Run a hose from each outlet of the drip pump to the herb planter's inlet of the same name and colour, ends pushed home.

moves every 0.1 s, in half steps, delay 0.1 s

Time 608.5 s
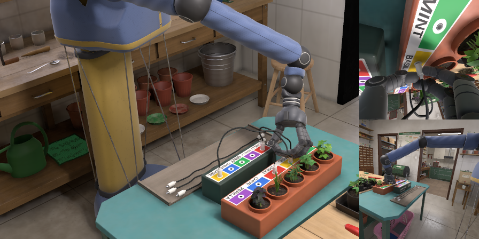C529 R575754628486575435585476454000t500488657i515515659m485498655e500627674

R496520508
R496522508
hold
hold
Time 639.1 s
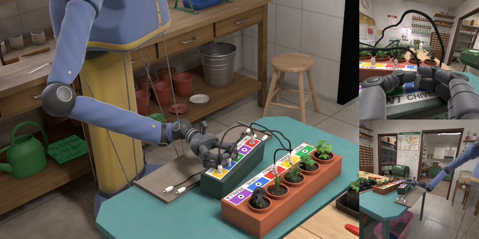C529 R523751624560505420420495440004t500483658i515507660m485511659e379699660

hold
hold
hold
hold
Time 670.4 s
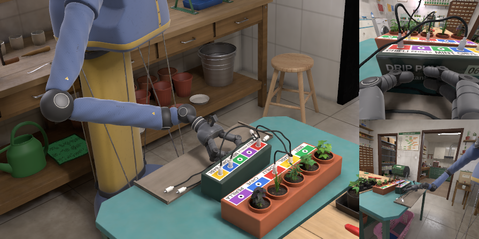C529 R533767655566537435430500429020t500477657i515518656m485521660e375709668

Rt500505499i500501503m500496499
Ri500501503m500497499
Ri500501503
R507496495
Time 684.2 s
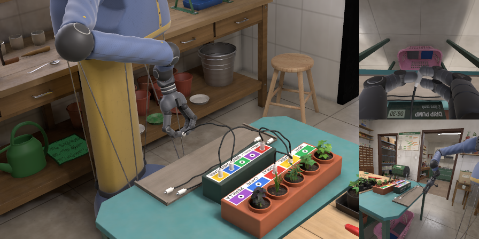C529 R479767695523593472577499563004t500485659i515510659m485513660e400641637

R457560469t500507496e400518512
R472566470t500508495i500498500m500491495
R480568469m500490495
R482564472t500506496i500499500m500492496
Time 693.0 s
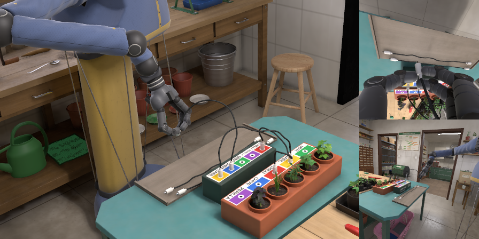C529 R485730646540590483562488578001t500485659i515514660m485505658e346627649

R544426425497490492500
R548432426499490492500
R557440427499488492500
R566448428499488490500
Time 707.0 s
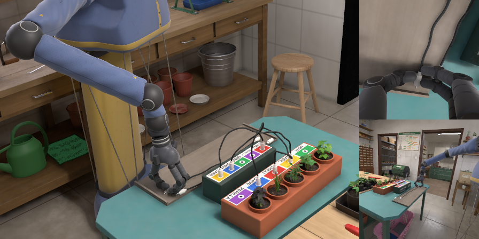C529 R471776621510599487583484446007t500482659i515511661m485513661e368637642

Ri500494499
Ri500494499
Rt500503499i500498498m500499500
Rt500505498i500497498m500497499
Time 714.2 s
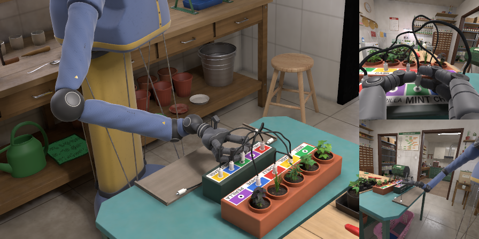C529 R535749630562505422422499438005t500483658i515508661m485513660e385706664

R499498504
R501502504
R501506502
R499508503
R499508503
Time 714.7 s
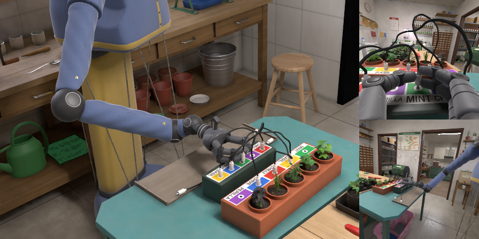C529 R535750630562505422422499438005t500483658i515508661m485513660e385707664

hold
hold
hold
hold
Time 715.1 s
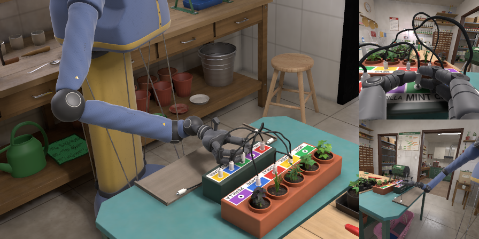C529 R535751630562505422422499438005t500483659i515508661m485513660e386707664

hold
hold
hold
hold
hold
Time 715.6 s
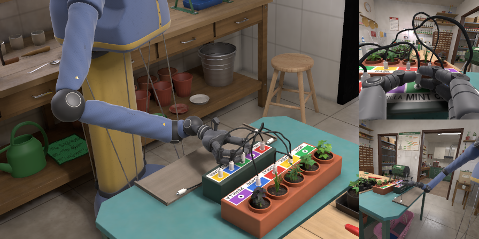C529 R535751630562505422422499438005t500483659i515508661m485513660e385707664

R499500504
Rt500512494i500489494m500491495
Rt500517489i500485490m500486492
Rt500518489i500484490
Rm500485491
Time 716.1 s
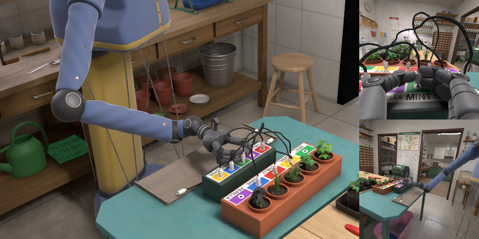C529 R535751630562505422422499438005t500484659i515508661m485513660e386707664

Rt500519488i500483490
Rm500484491
hold
R498504505t500520486i500481488m500483490
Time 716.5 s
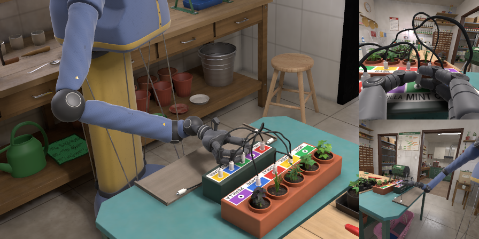C529 R535751630562505422422499438004t500484659i515508662m485513660e386707664

R498510505
R498514505t500521486m500482490
R498518505
R499516504t500522485i500480487m500481489
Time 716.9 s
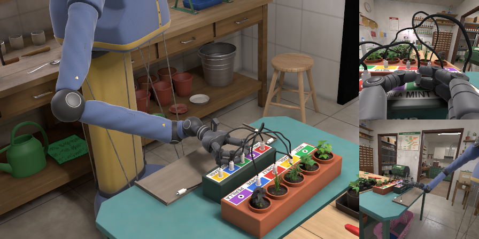C529 R535752630562505422422499438004t500484659i515508662m485513660e385708665

R499518504
Rt500523484i500479486e504500499
hold
hold
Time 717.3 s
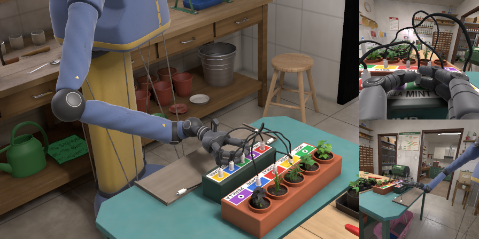C529 R535752630562505422422499438004t500484659i515508662m485513660e386707664

R499508504
R499500504t500521486i500481487m500482490
R499498504t500518489i500483490m500485492
Rt500515491i500486492m500488494
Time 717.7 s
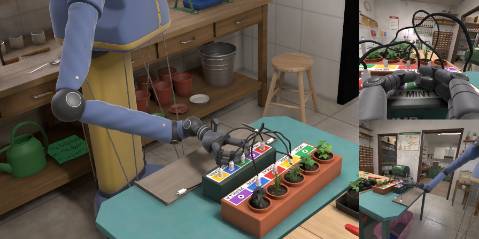C529 R535752630562506422422498438004t500484660i515508662m485513661e386707664

Rt500512493i500488493m500490495
Rt500511494i500489494m500491496
Rt500509495i500491495m500492497
Rt500508496i500492495m500494497
R499496504t500506497i500493496m500495498
R499492504i500494496
R501488502t500505497i500494497m500496498
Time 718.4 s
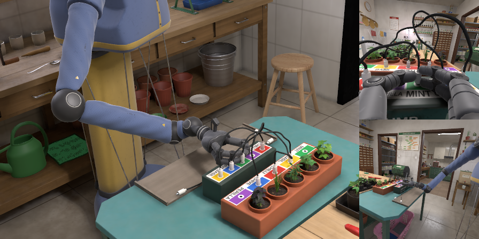C529 R535752631562505422422499438005t500483660i515508662m485513661e385707664

Ri500495497
Rt500504498m500497498
hold
R499498504
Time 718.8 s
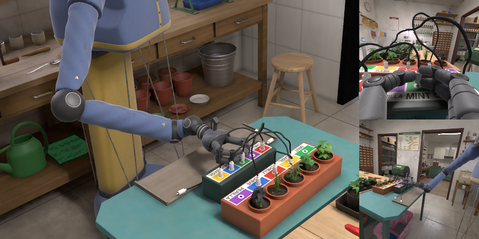C529 R535751631562505422422499438005t500483660i515508662m485513661e385707664

R499496504
R499486503t500506497i500493496m500495498
R496474506t500509496i500492495m500493497
R481472526
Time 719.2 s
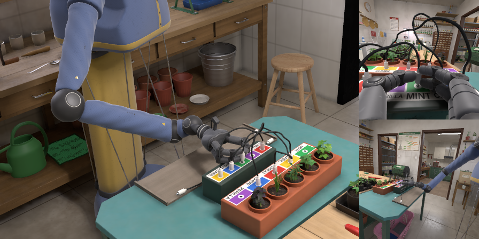C529 R534749631562505422422499438005t500483660i515508662m485513661e385706664

R464476547e467504509
R450482558500500500500t500508495e457516522
R445488562501500502500
R441494555500492511500e434486506
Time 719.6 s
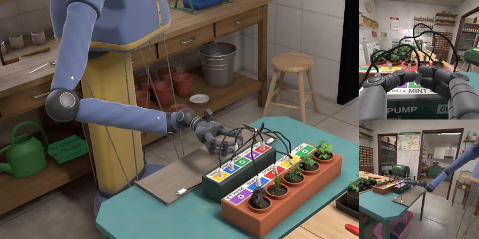C529 R526745640562506422422499438005t500483660i515508662m485513661e376708667

R438498541500482525500e408440486
R441504519500474536500e396400469
R451506500501470540500e398376464
R461508492502468542500e408362462
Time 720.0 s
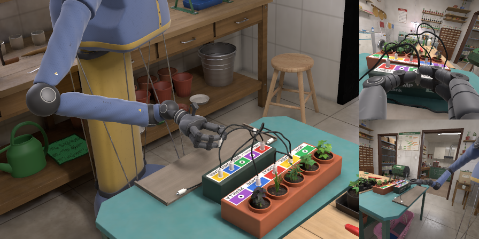C529 R514746647570520431433484428005t500483660i515508662m485513661e357691662

R465506491503468544500e430350459
R465508491503470544500
R464506487505470543500
R462508488505468543500
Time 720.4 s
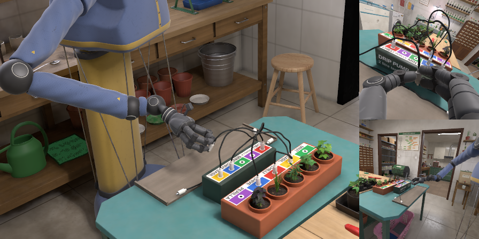C529 R507749645573543447457468416004t500483660i515508662m485513661e346663655

R461508486503468545500
R461508486504468547500
R460508484506470547500
R462508484506470547500
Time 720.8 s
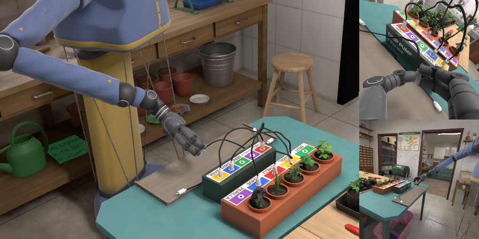C529 R499752643566566463489460409004t500483660i515508662m485513661e342645652

R463508485504470547500
R463508485503470545500
R466510487503470545500
R466510487502470548500
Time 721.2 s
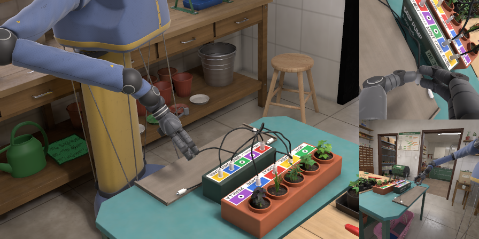C529 R490755640548585478522464409004t500483660i515508662m485513661e346646651

R466510489502472548500
R466512487503472545500
R464520483503472545500
R464528481501478538500e565534486
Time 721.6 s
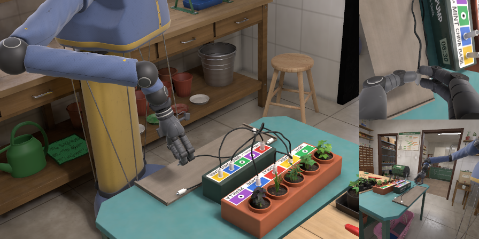C529 R482759637523597487551477417004t500483660i515508662m485513661e359655647

R468534482500486525500e539514490
R472534480500494513500
R475534483
R478534486
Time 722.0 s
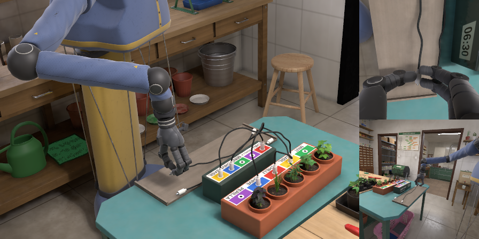C529 R475767633509599490562486422004t500483660i515508662m485513661e362657647

R480534486
R485526488
R492510494498500501500
hold
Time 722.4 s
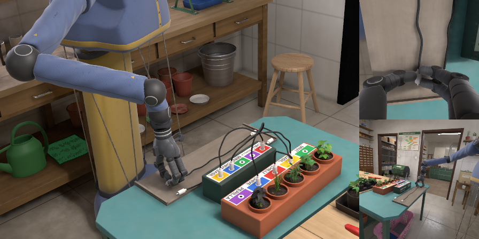C529 R472774630509599489561486422004t500483660i515508662m485513661e361658647

hold
hold
Rt500507496i500493496m500495497
Rt500502497i500501497m500500498
Rt500496499i500510498m500506499
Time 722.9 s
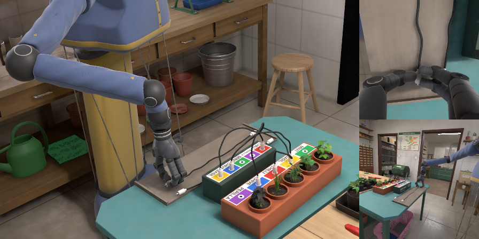C529 R472774630508599489562486422005t500483660i515509662m485513661e361658647

Rt500494500i500512498m500508499
Rt500493500i500512499m500508500
Rt500496500i500506500
Rm500502500
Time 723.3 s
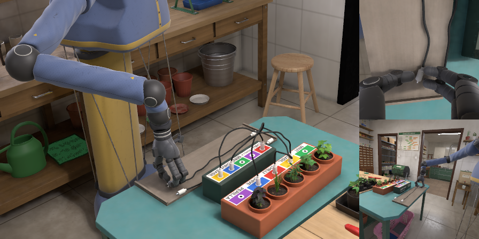C529 R472774630508599489562486422021t500477659i515521660m485521660e361658647

hold
R501488502500494500500
R501472502499484503500t500501500
R499458503497476503500
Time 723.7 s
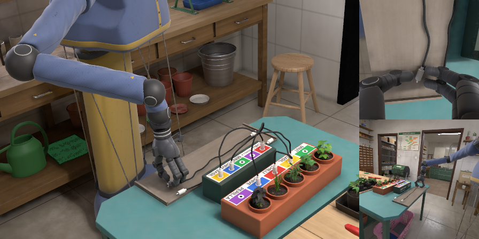C529 R472772630508599489566486426022t500477659i515521660m485521660e361657647

R499454504497472503500
R499456504499472503500
R501458502499472503500
R500466500499478503500
